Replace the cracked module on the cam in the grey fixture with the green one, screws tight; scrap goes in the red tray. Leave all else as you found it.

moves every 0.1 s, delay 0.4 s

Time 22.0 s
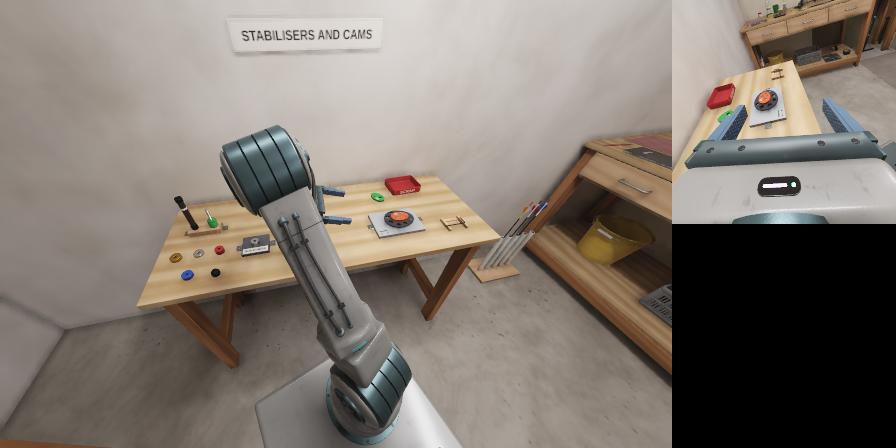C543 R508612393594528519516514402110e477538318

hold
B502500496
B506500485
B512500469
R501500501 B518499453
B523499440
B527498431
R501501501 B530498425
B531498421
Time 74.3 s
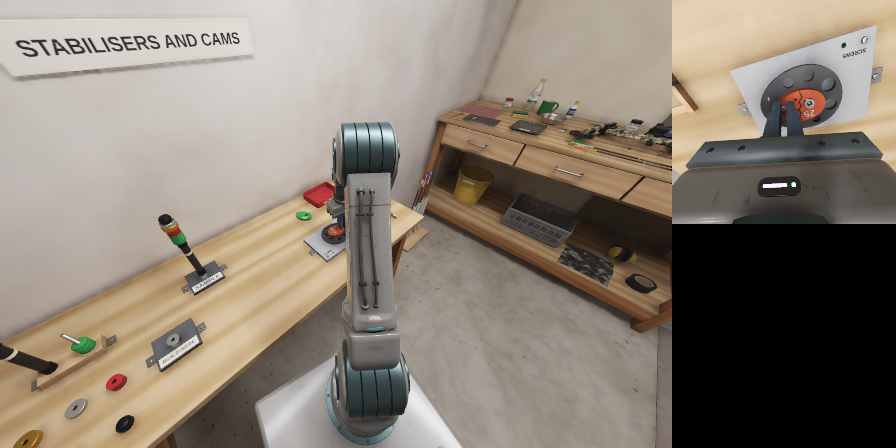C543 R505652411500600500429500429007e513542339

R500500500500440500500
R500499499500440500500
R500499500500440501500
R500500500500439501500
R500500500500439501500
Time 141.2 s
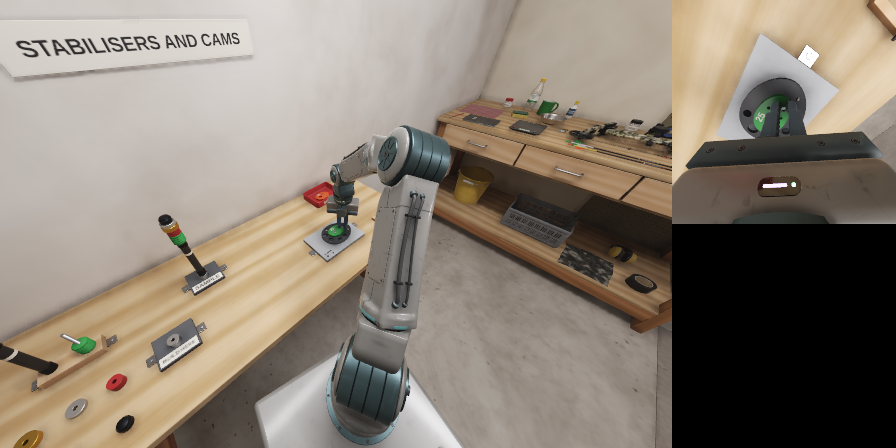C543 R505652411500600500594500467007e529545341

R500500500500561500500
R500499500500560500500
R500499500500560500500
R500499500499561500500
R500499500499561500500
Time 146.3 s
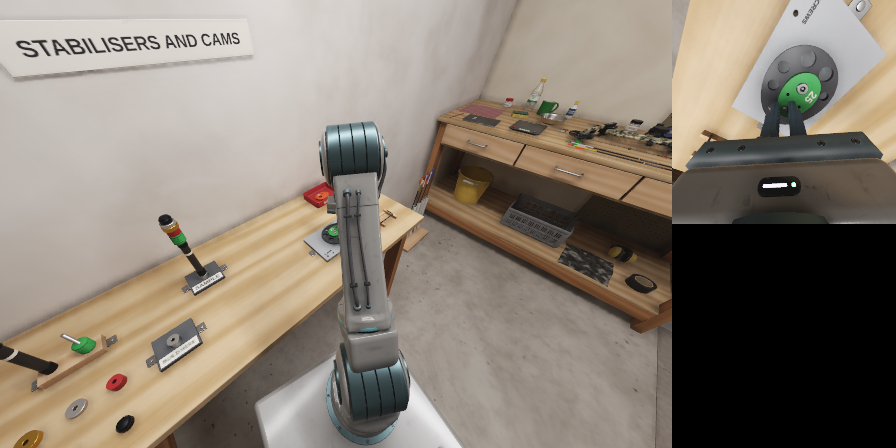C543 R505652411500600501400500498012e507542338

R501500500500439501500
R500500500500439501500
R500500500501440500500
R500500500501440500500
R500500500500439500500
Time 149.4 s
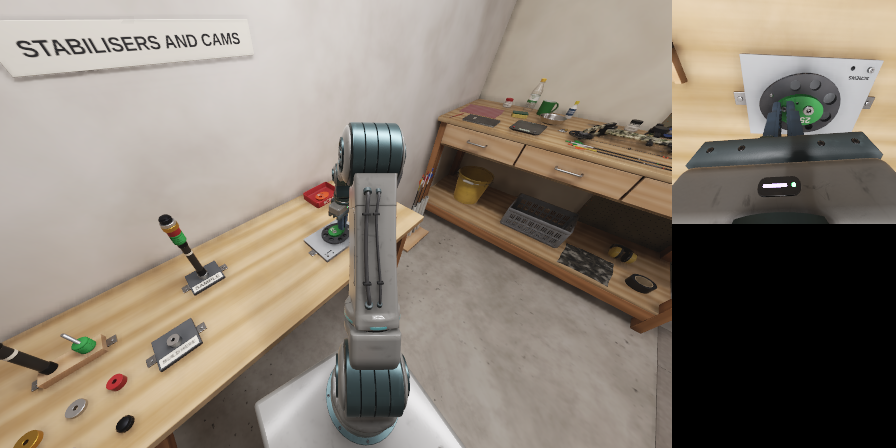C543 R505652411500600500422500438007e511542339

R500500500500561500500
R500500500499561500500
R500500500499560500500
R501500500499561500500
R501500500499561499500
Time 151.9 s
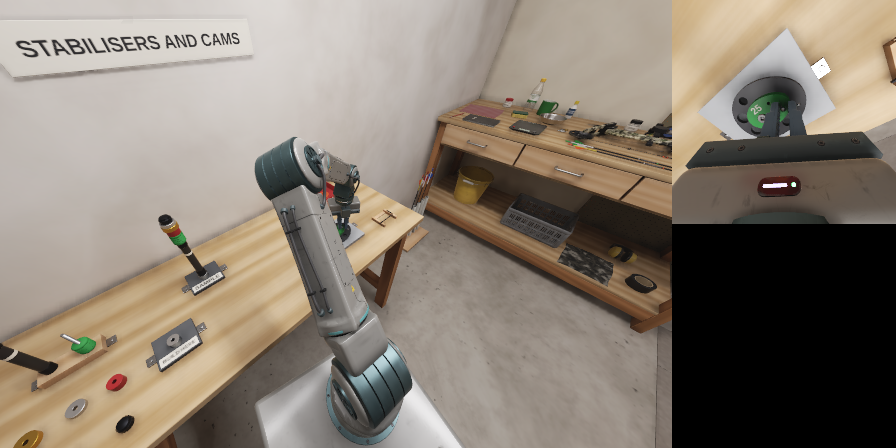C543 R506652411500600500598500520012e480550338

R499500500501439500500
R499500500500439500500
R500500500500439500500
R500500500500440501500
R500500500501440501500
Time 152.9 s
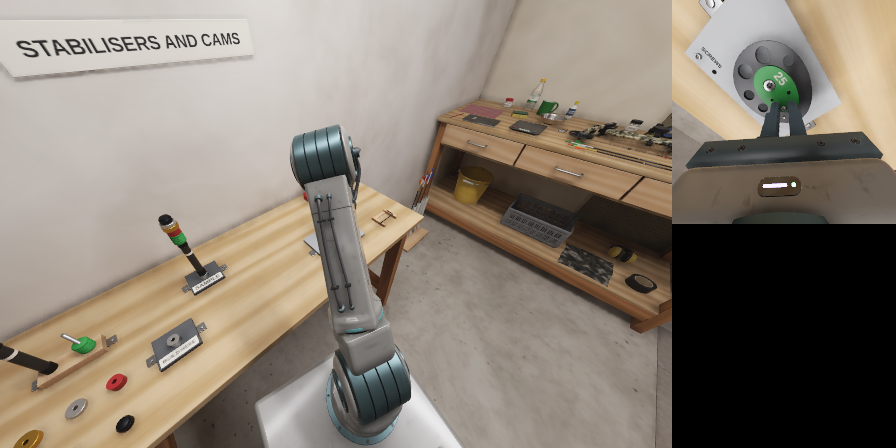C543 R506652411500600500470500595012e496544338

R500500500501440500500
R500500500501439501500
R500500499500439500500
R500500500500440500500
R500500500500440500500
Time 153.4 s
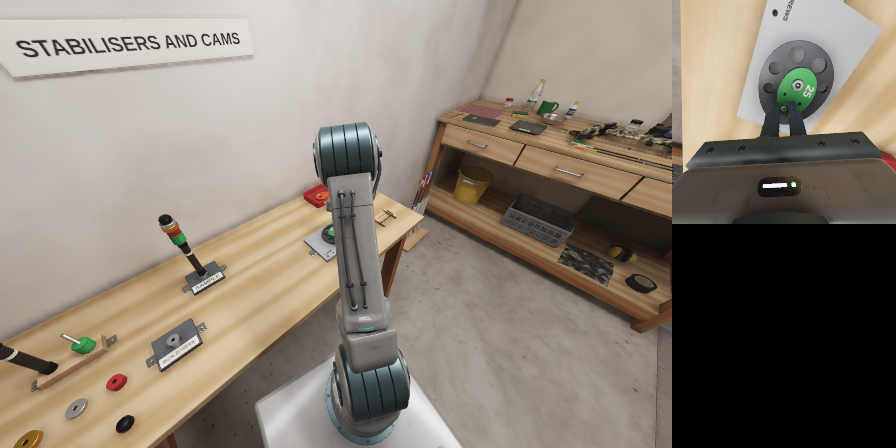C543 R506652411500600500400500510012e506542339

R500500500500439500500
R500500500500439500500
R500500500500440500500
R501500500500440500500
R500500500500439501500
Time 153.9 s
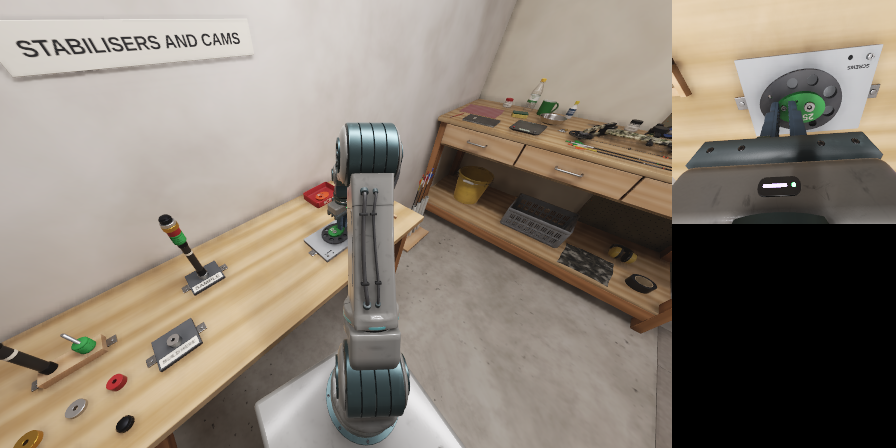C543 R505652411500600500443500418012e515542339

R500500500500439501500
R500500500501440500500
R500500500501440500500
R500500500500439500500e522507503
R500500500500452500500
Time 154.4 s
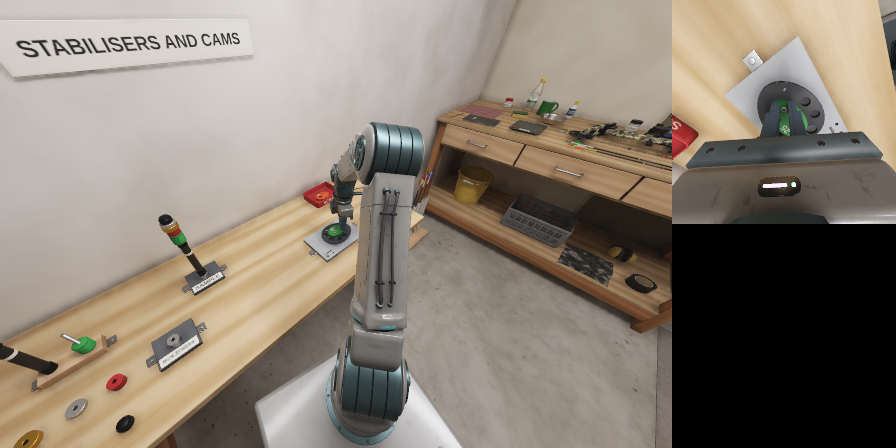C543 R505652411500600500534500406012e522543340

R500500500500475500500
hold
hold
R501500500500500500500
hold
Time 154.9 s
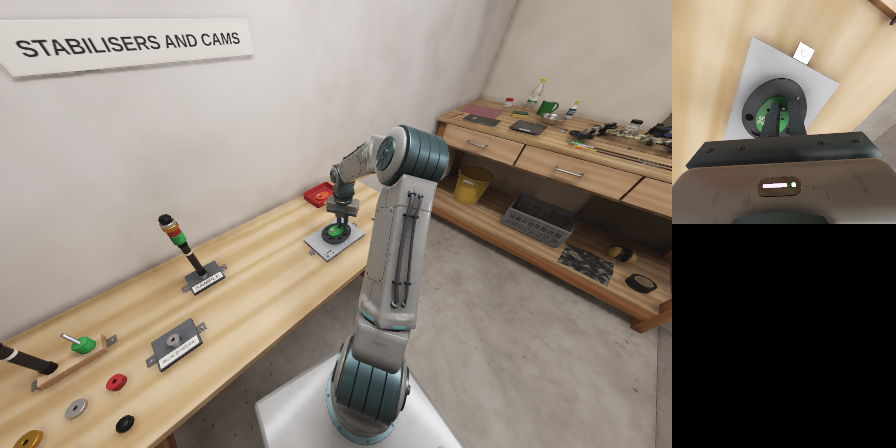C543 R505652411500600501598500479012e531546341

R500500500
R500500500500504500488
R500500500500524500500
R500500500500546500500
R500500500500558500500
R500500500500560500500
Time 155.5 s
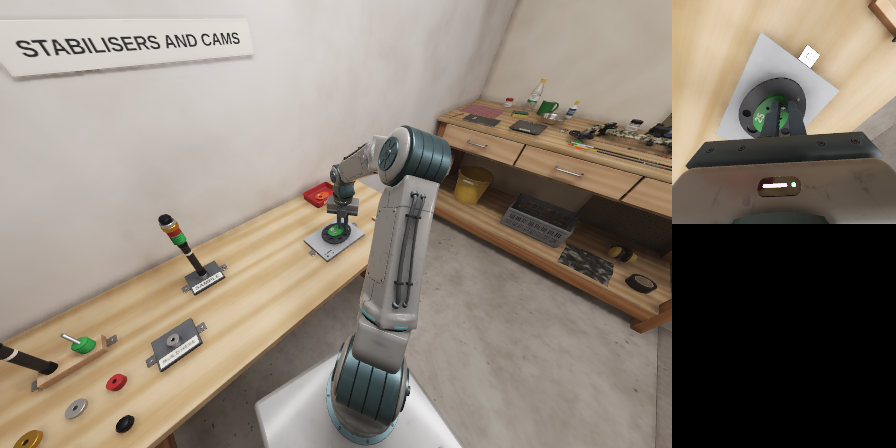C543 R505652411500600500599500485012e532546341

R500500500500560500500
R500500500500561500500
R500500500500561500500
R500500500500561500500
R500500500499560500500
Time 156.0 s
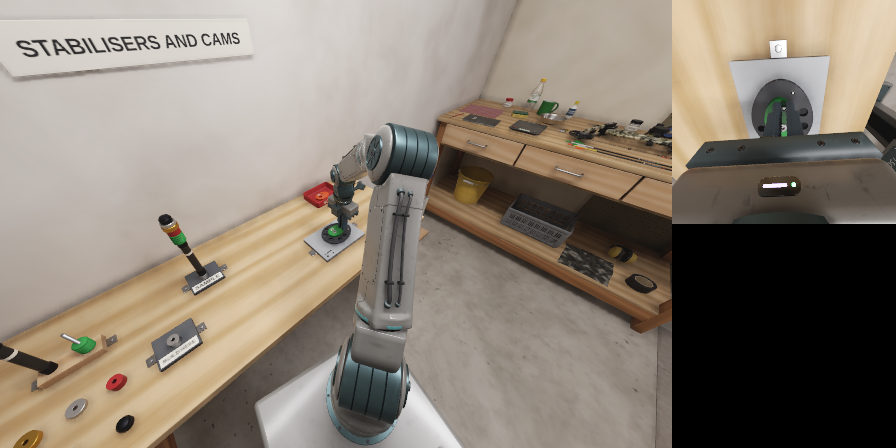C543 R505653411500600500564500423007e526544340

R500500500499560500500
R500500500499560500500
R500500500500561499500
R500500500499561499500
R500500500499561500500
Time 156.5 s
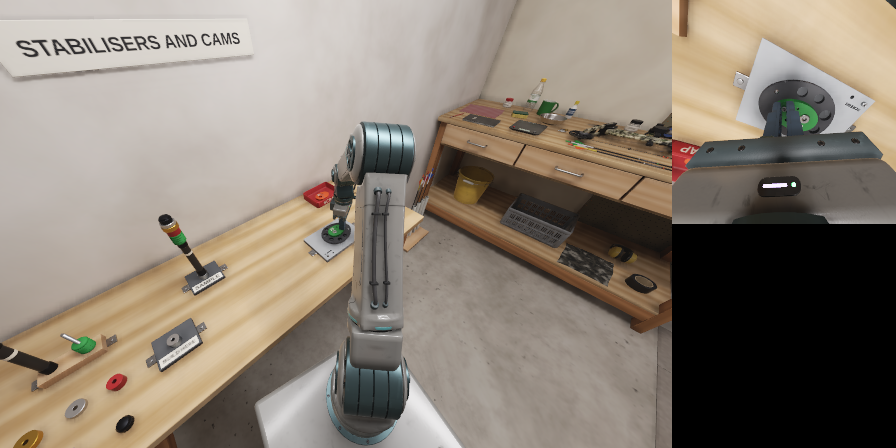C543 R505652411500600501464500407007e517542339

R500500500500560500500
R500500500500560500500
R500500500499561500500
R500500500499561500500
R500500500499561500500
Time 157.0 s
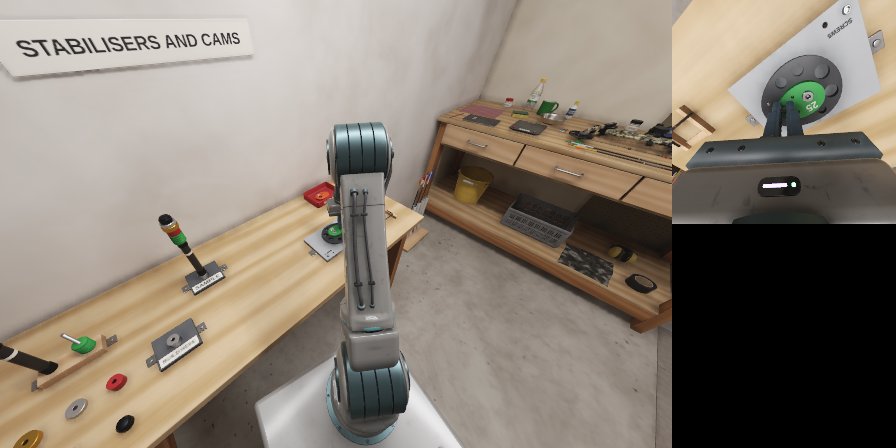C543 R506652411500600500401500486007e508542339

R500500500500561500500
R500500500500561500500
R500500500499560500500
R500500500499560500500
R501500500499561500500
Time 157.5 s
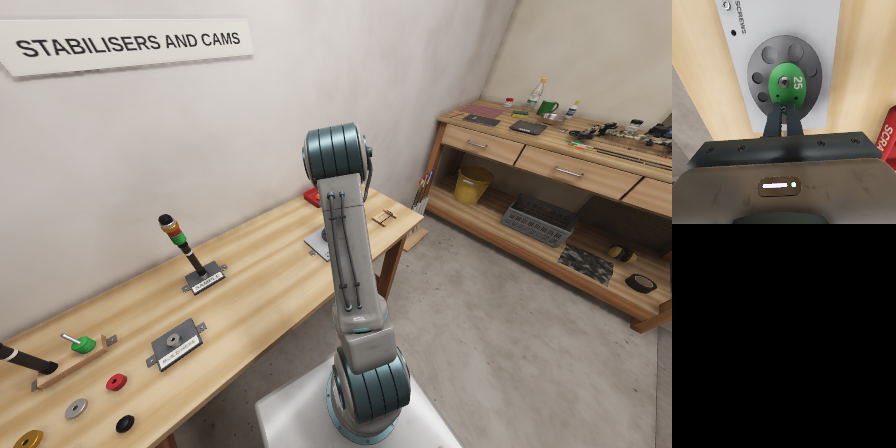C543 R506652411500600500448500586007e497544338

R501500500499561500500
R500500500499561500500
R500500500499561499500
R500501500499557499500
R500501500500537499500
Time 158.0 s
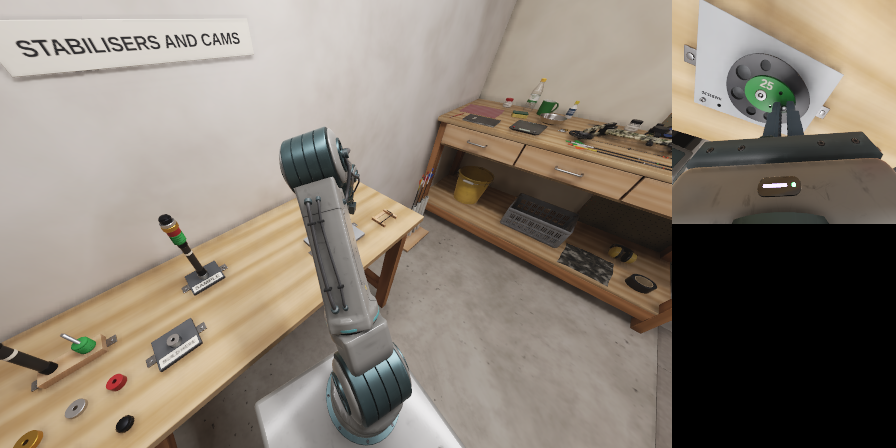C543 R506652411500600500539500592007e490546338

R500501500500516500500
R500501500500503500500
hold
hold
R500501500500500500510
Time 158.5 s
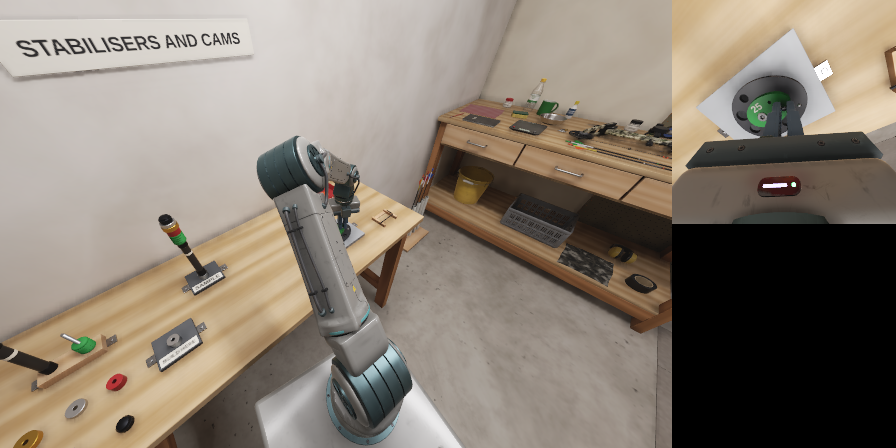C543 R506652411500600500597500522007e481550338

R500501500500500500505
hold
hold
R500499500
R500497500
R500495500500488500500
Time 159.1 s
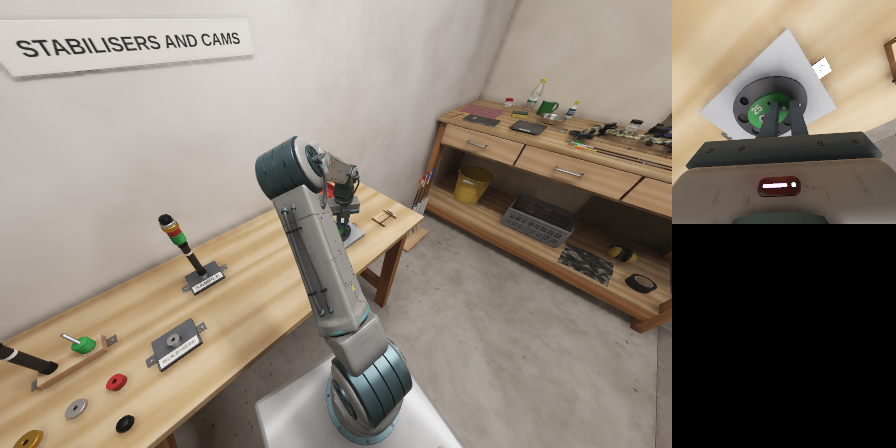C543 R506652411500600501598500519012e480550338

R500496500500467500500
R501499500501451500500
R501500500501444500500
R500499500501444500500
R500499500501444500500
R500500500500444501500
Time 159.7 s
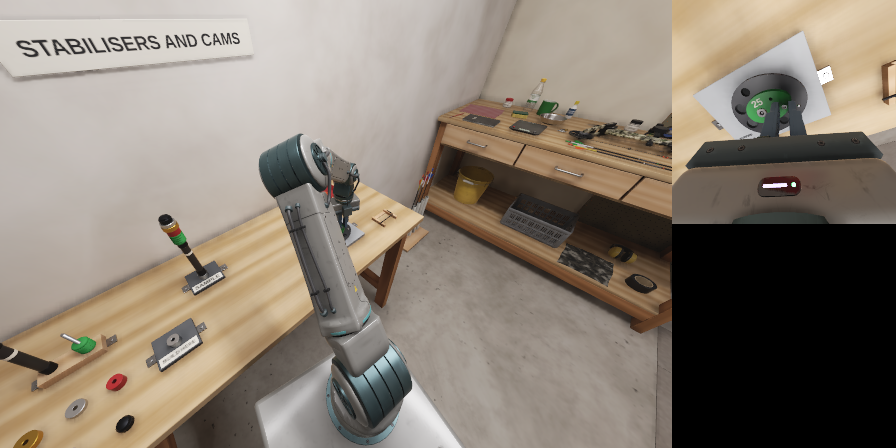C543 R506651411500600500589500546012e482549338

R500500500500444500500
R500499500501444500500
R499499500501444500500
R500500500500444500500
R500500501500444500500
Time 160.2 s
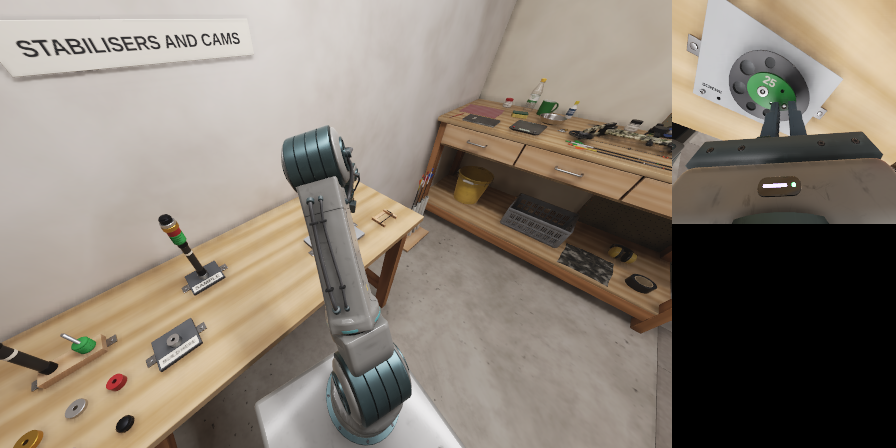C543 R506651411500600500501500600012e493544338

R500499500500444501500
R500499499501444501500
R500500500501444500500
R500500500500444500500
R500501500500456500500
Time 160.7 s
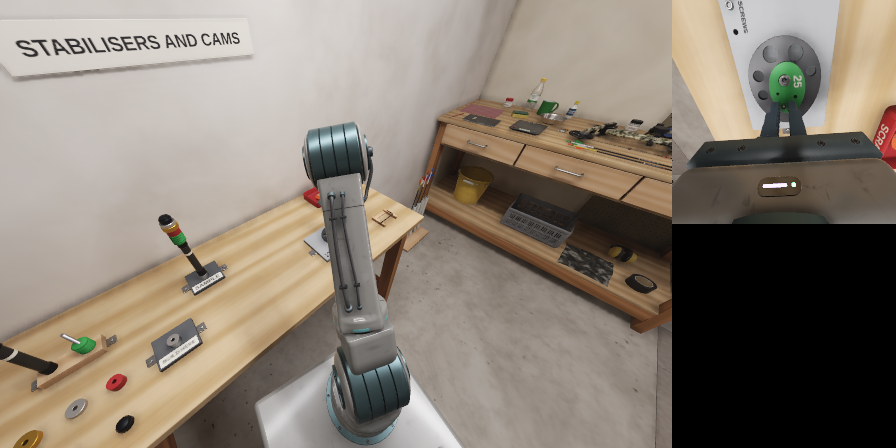C543 R505651411500600500417500556012e502542338

R501504500500477500500
R500505500500493500500
R499504500
hold
hold
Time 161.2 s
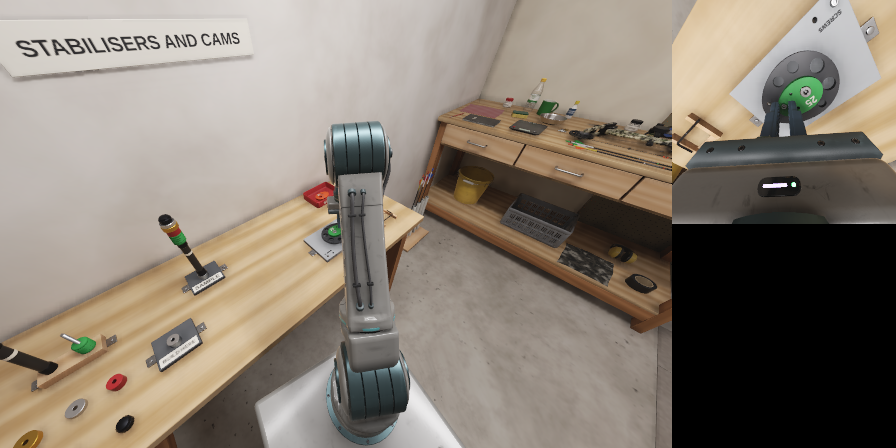C543 R506651411500600500402500481012e508542338

hold
R500500500500500500488
hold
hold
hold
R500500500500504500500
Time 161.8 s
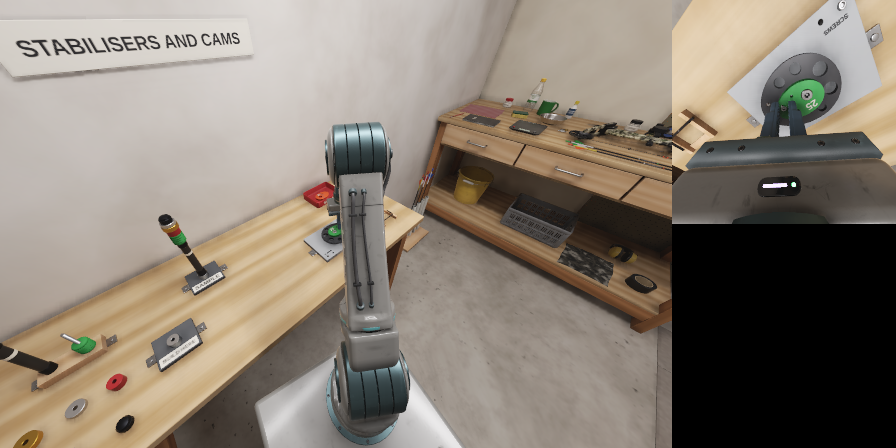C543 R505652411500600500402500480012e508542339

R500500500500522500500
R500500500500542500500
R500500500500554500500
R500500500499556500500
R500500500499556500500
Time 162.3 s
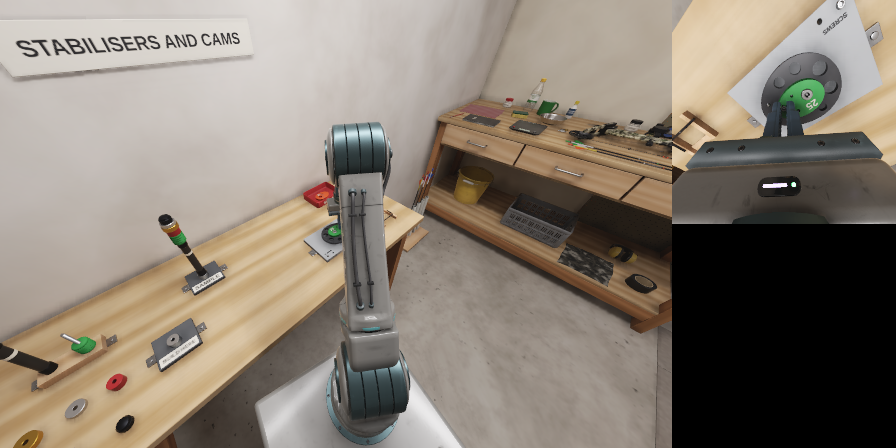C543 R505652411500600500400500491007e507542339

R500500500499556500500
R500500500500557500500
R500500500500557500500
R500500500499556499500
R500500500499556500500
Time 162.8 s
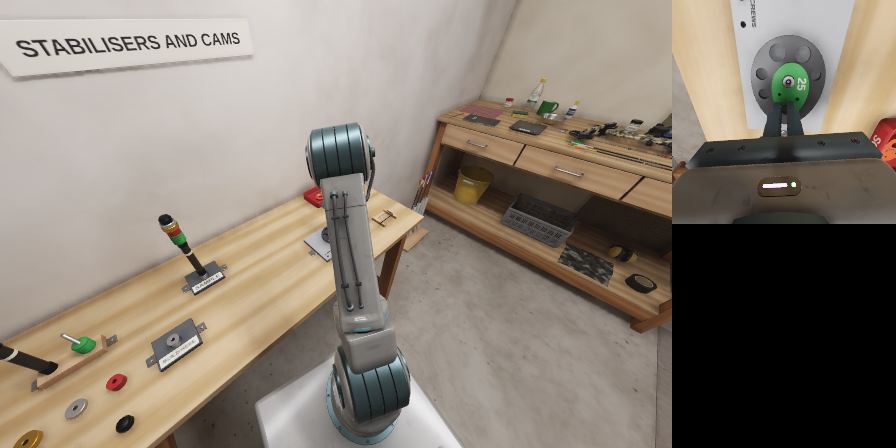C543 R506652411500600500435500576007e499543338

R500500500499556500500
R500501500500557500500
R500501500499556499500
R500501500499556499500
R500501501499556500500
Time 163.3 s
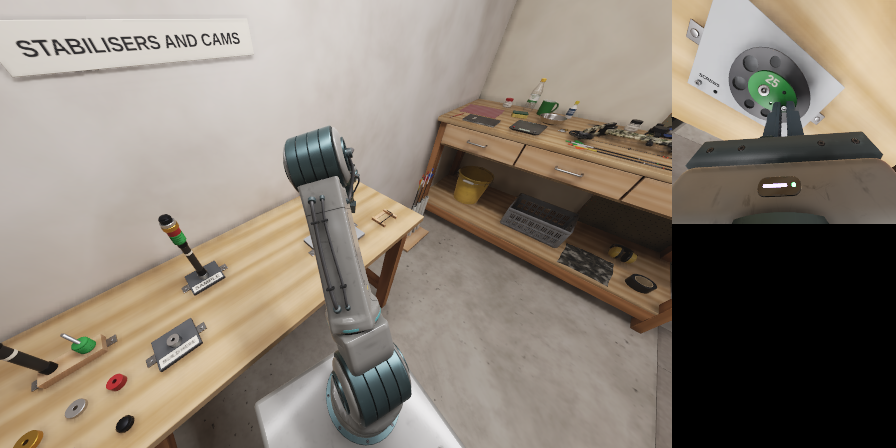C543 R506652411500600500528500596007e491546338

R500501501500553500500
R501501500500535500500
hold
hold
hold
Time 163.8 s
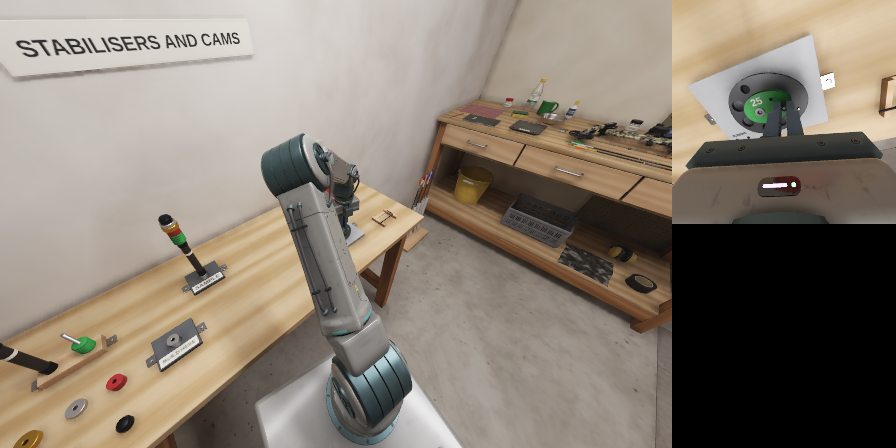C543 R506652411500600501595500532007e481550338

R501501500499500500510
R501501500499500500505
hold
hold
hold
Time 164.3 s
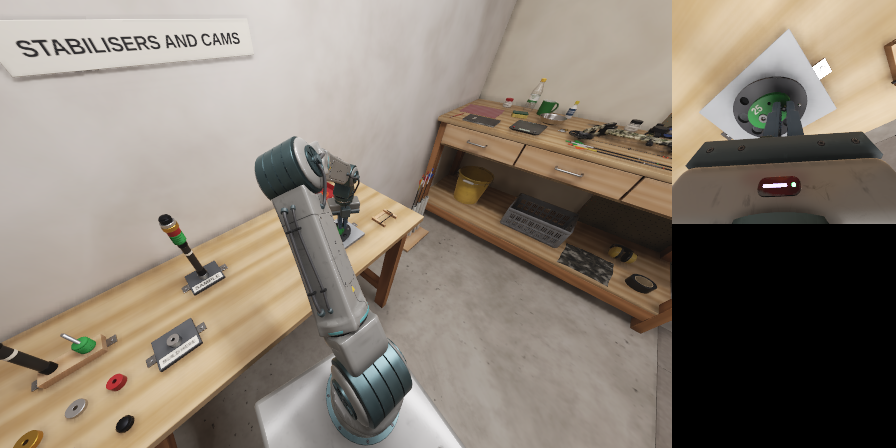C543 R506652411500600501598500520010e480550338

hold
R498496496500495500500
R496488490501487500500
R492485481501475500500
R489491472500464500500
R485498467500456500500
R485500465500453500500
